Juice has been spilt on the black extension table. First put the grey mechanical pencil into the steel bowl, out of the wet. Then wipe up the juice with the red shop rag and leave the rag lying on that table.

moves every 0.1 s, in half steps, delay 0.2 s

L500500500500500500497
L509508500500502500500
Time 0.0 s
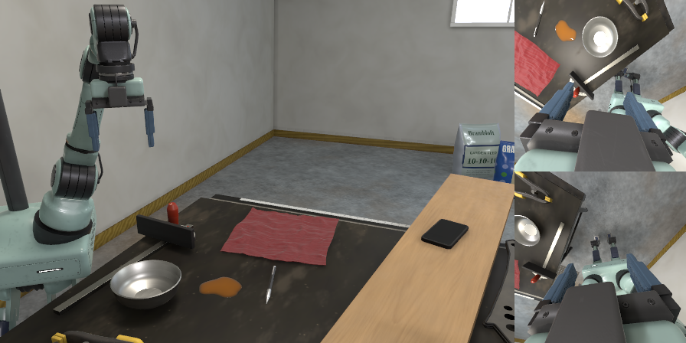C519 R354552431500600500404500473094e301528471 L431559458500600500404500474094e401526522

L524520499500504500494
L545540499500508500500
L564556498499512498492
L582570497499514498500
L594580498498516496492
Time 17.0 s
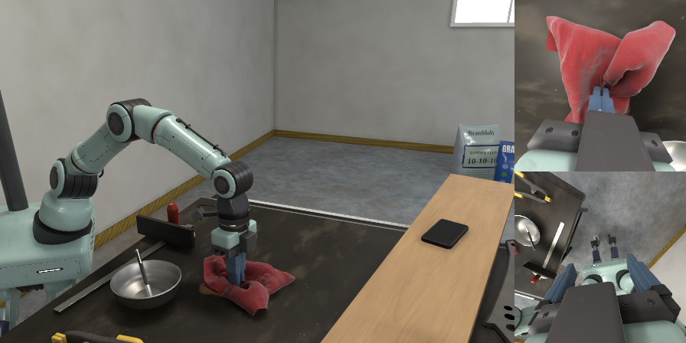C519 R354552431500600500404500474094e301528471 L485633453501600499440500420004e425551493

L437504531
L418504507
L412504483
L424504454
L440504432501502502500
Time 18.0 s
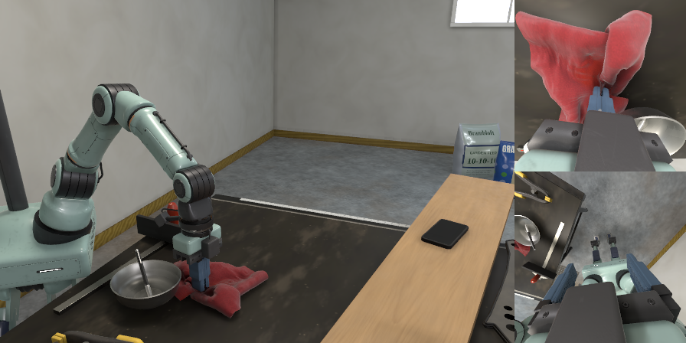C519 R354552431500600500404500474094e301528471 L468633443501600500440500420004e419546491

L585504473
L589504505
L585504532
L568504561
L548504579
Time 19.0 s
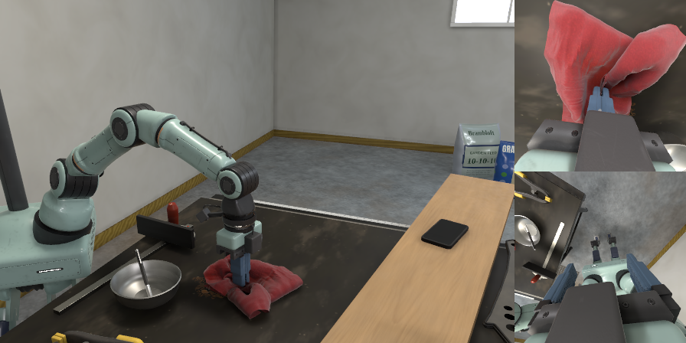C519 R354552431500600500404500474094e301528471 L487633454501600499440500420004e427552494

L411504511
L414504478
L426504451
L448504428
L474504416
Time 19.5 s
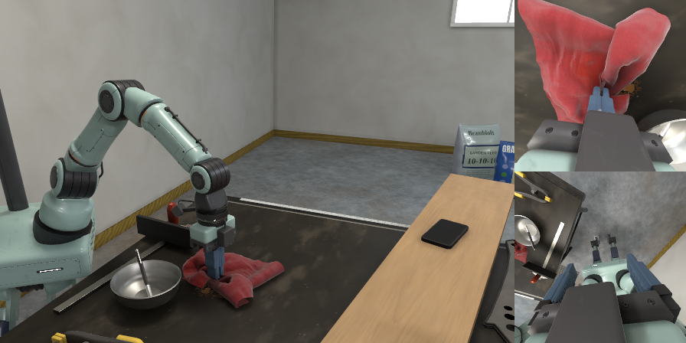C519 R354552432500600500404500474094e301528471 L471633456501600500440500420004e419542499

L506504413
L535504421
L561504443
L578504468
L583504504
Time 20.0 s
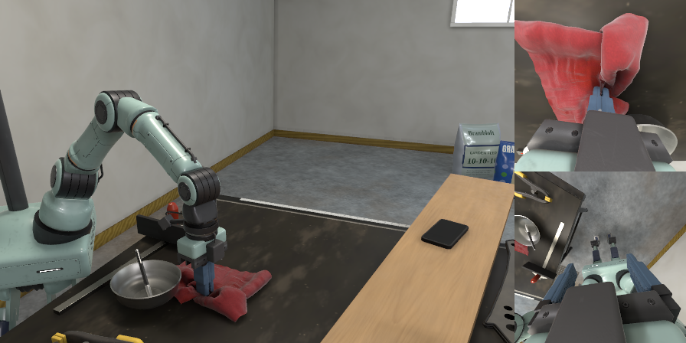C519 R354552431500600500404500474094e301528471 L473633440500600500440500420004e421550489

L576504532
L553504562
L525504577
L489504578
L458504565
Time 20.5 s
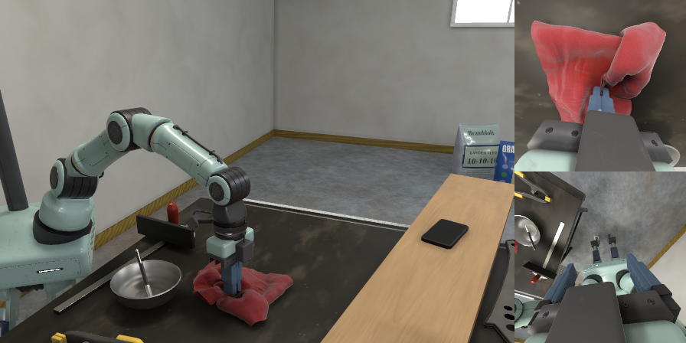C519 R354552431500600500404500474094e301528471 L485633446500600499440500420004e427556490

L435504536
L432504513
L462504518501494502500
L500502538501488502500
L535502570501480502500
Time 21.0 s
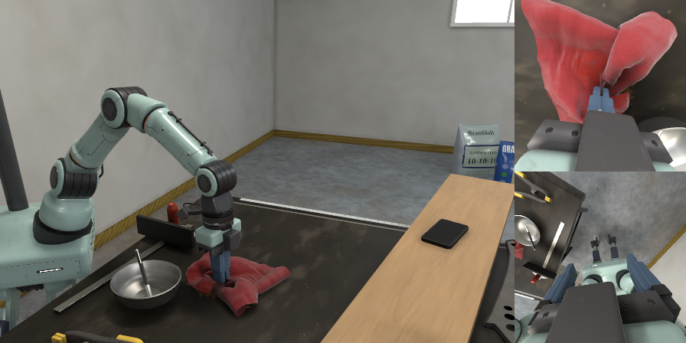C519 R354552431500600500404500474094e301528471 L476633454501600499440500420004e421545497

L556502590502476499500
L567502602502472499500
L570502603500472500500
L572502607500472500500
L570502603500472500500
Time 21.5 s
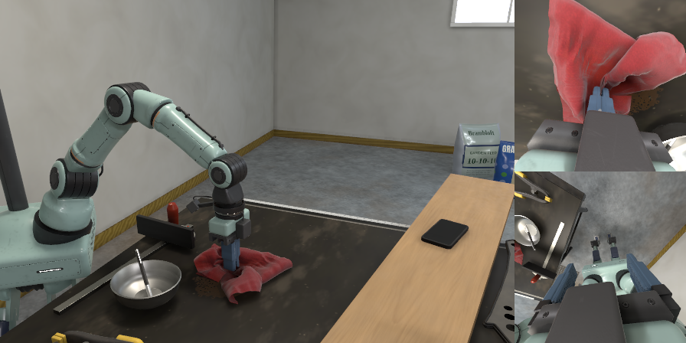C519 R354552431500600500404500474094e301528471 L485633470501600500454500411004e424545502

L564500595502476499500
L555500582502478499500
L542500564500484500500
L531500547500488500500
L519500528
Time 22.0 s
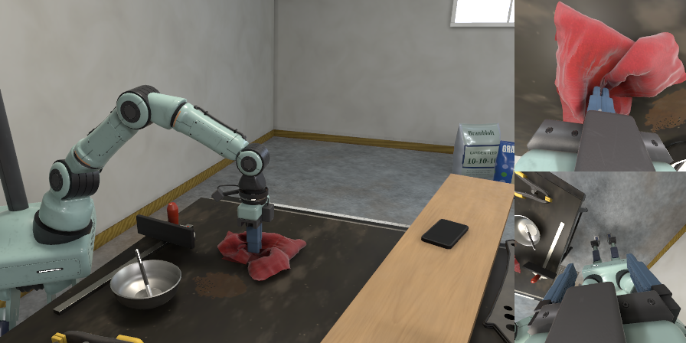C519 R354552431500600500404500474094e301528471 L497633488500600500469500405004e429548506

hold
hold
hold
hold
hold
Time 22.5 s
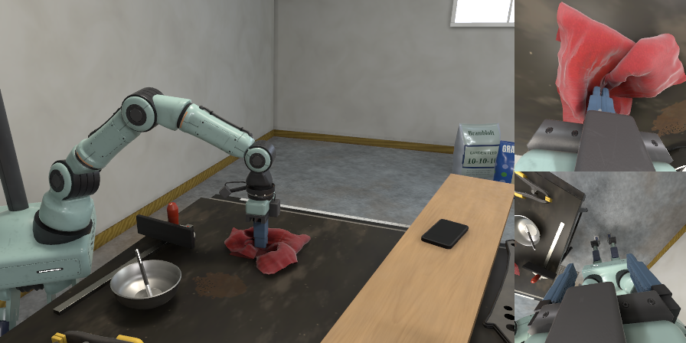C519 R354552431500600500404500474094e301528471 L499633491500600500472500404004e430549507

hold
hold
hold
hold
hold
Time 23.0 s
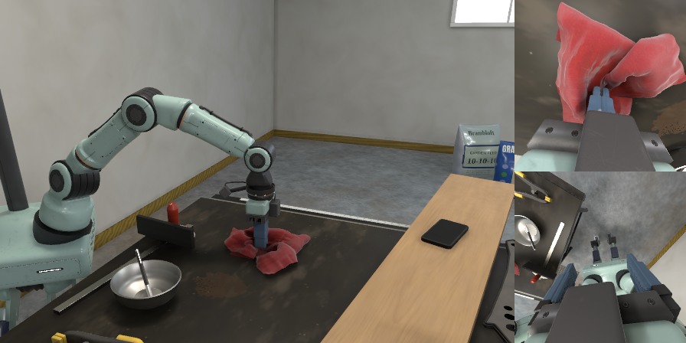C519 R354552431500600500404500474094e301528471 L499633491500600500472500404004e430549507

hold
hold
hold
hold
hold
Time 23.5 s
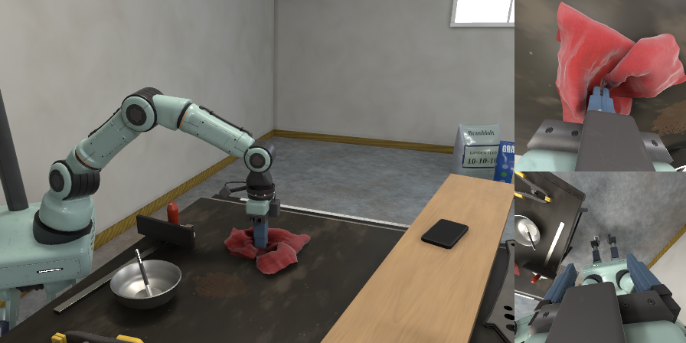C519 R354552431500600500404500474094e301528471 L499633491500600500472500404004e430549507

L500500500500500500540
L500494500500500500540
L496478502500500500530
L490454503500500500513
L482426505
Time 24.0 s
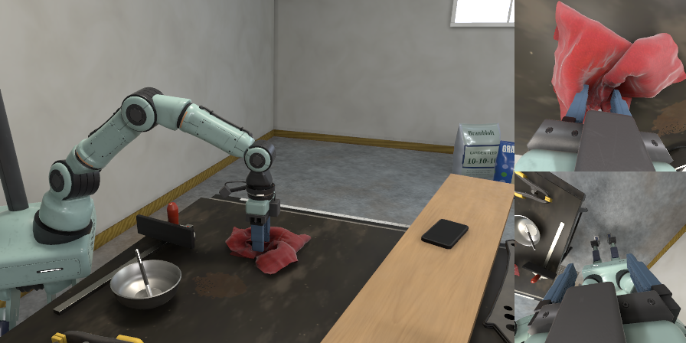C519 R354552431500600500404500474094e301528471 L499632492500600500472500404049e430549507

L471406509500498500503
L456392514
L441388517
L436400520
L438418519
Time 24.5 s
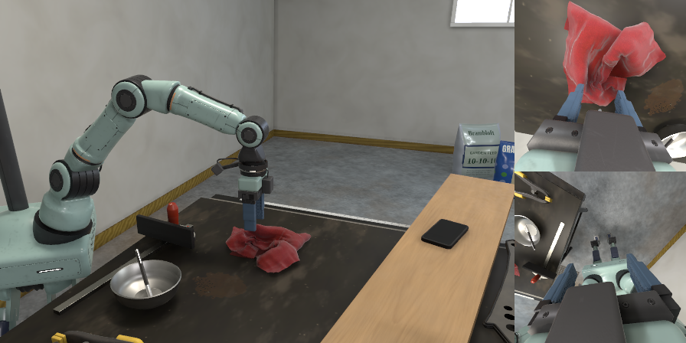C519 R354552431500600500404500474094e301528471 L493614493501600500473500404060e421539512

L451440514
L464458510
L479476507
hold
hold
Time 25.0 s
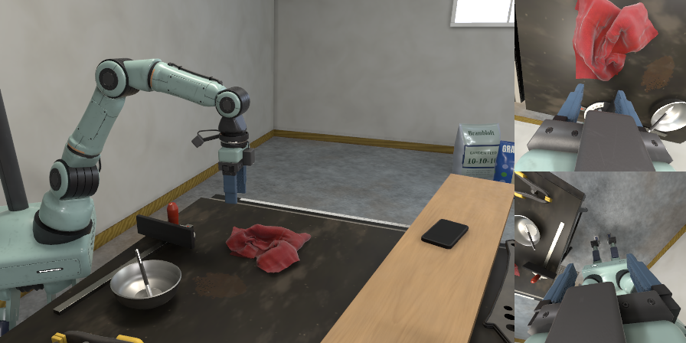C519 R354552431500600500404500474094e301528471 L483601496501600500473500404060e412531519

hold
hold
hold
hold
hold
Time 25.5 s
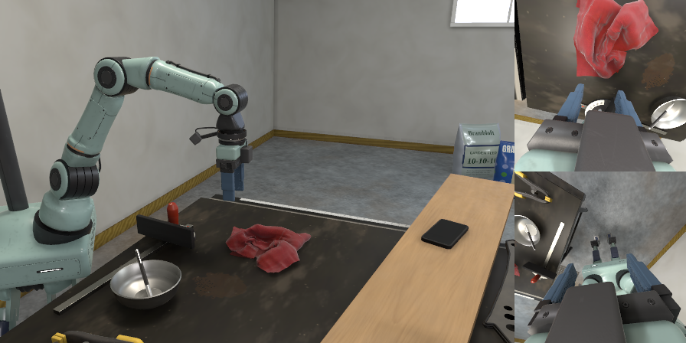C519 R354552431500600500404500474094e301528471 L483601497500600500473500404060e412531519

hold
hold
hold
hold
hold
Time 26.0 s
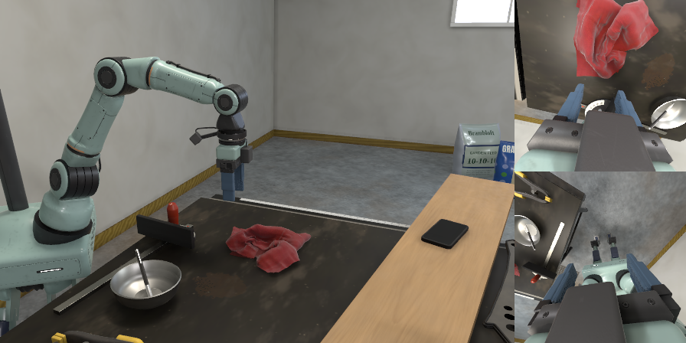C519 R354552431500600500404500474094e301528471 L483601497500600500473500404060e412531519

hold
hold
hold
hold
hold
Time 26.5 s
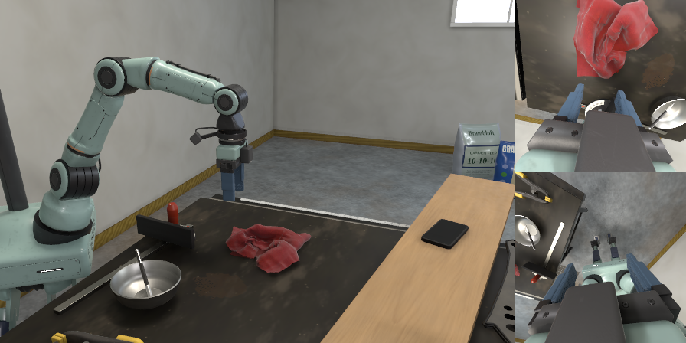C519 R354552431500600500404500474094e301528471 L483601497500600500473500404060e412531519

done
